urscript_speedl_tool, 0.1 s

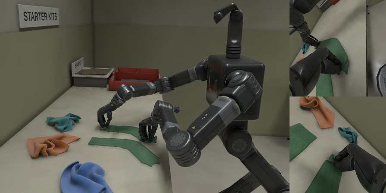R -202 585 1337, -3 100 0, -100 -3 -3, 0, tips 16 37 125, 23 50 126, 4 48 126, -13 47 122, -27 49 109. L 46 585 1209, -2 100 2, 56 3 -83, 0, tips 14 -37 126, 21 -49 125, 4 -50 126, -13 -47 122, -28 -49 109. Base. Camera 602, 1 29 96, 100 -4 0

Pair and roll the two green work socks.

speedl(in_tool([0.000, 0.000, 0.000, 0.00, 0.00, 0.00]), a=5) # right
rq_move(255) # right
set_thumb([0.000, 0.000, 0.000]) # right
set_index([0.000, 0.000, 0.000]) # right
set_middle([0.000, 0.000, 0.000]) # right
set_ring([0.000, 0.000, 0.000]) # right
set_little([0.000, 0.000, 0.000]) # right
speedl(in_tool([0.000, 0.000, 0.000, 0.00, 0.00, 0.00]), a=5) # left
rq_move(254) # left
set_thumb([0.000, 0.000, 0.000]) # left
set_index([0.000, 0.000, 0.000]) # left
set_middle([0.000, 0.000, 0.000]) # left
set_ring([0.000, 0.000, 0.000]) # left
set_little([0.000, 0.000, 0.000]) # left
set_base([0.000, 0.000, 0.00])
